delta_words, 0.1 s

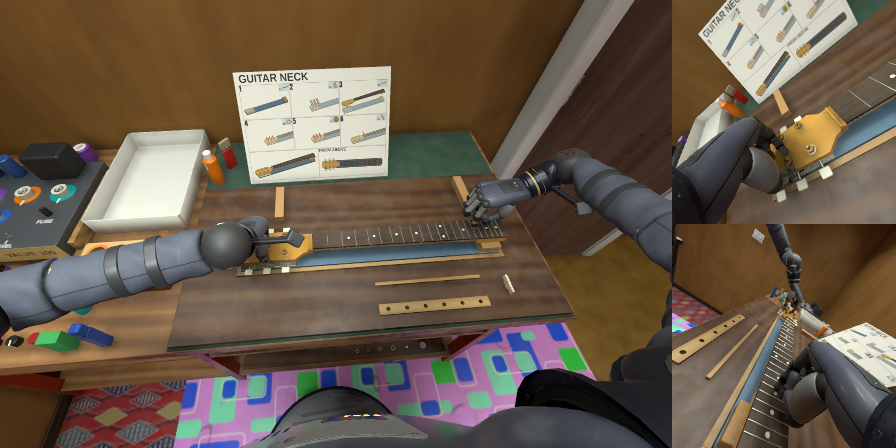R 326 561 404, -32 94 -12, -94 -33 -6, 0, tips 21 44 80, 19 40 121, 6 43 75, -10 40 66, -22 39 60. L -160 569 336, 1 100 0, 10 0 -99, 10, tips 15 -29 124, 15 -65 125, 6 -43 72, -10 -41 64, -22 -39 58. Base. Head -9 54. Camera 1492, 0 81 59, 100 0 0

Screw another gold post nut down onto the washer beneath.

R right 1 down 4 tipaway 0 open 1t500500500i500499500m500500500r500500500l499500500 L down 1 ccw 27 tipleft 1 close 4t500496500i500504500m500500502r500501502l501500502 B500500500
